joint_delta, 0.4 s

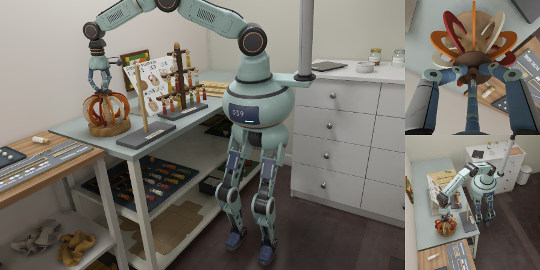R joints 60 51 59 7 63 -69, 329 -580 964, 3 -6 -100, 99 13 2, 24, tips 0 -18 146, 18 11 146, -19 11 146. Torso joints 288. Base. Camera 1178 566 1283, -75 -53 -40, -55 83 -7

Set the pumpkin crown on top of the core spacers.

R499507505501488499485t499510496i484494492m517492492
